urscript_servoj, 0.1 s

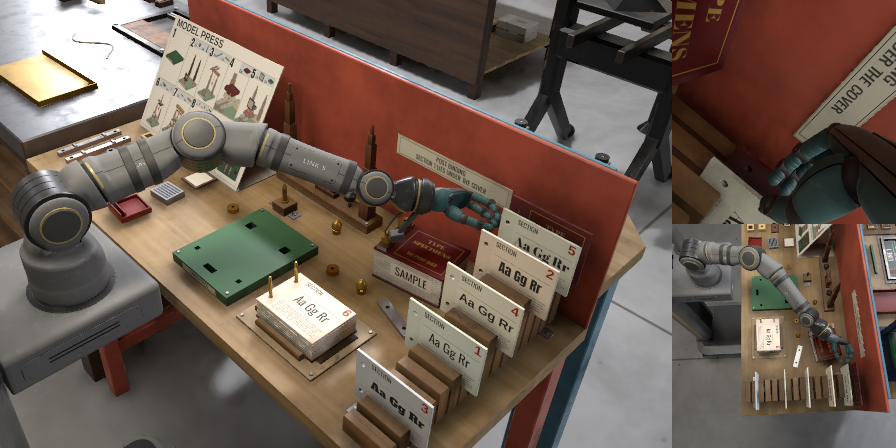R joints 9 72 -53 56 15 -11 -47, 640 -457 1052, 12 -98 -18, 99 12 -1, 10, tips 13 28 104, 18 51 105, 3 51 105. Torso joints 593. Base. Camera -235 -948 1765, 56 57 -60, 72 -69 3
servoj([0.1513, 1.2649, -0.9310, 0.9723, 0.2580, -0.1980, -0.8271])
rq_move(224)
set_thumb([0.013, 0.028, 0.104])
set_index([0.018, 0.051, 0.105])
set_middle([0.003, 0.051, 0.105])
set_torso([0.593])
set_base([0.000, 0.000, 0.0000])

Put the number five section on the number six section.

servoj([0.2203, 1.2952, -0.9108, 0.8798, 0.2438, -0.1803, -0.8197])
set_index([0.018, 0.050, 0.105])
set_middle([0.003, 0.050, 0.105])
set_base([0.000, 0.000, 0.0001])
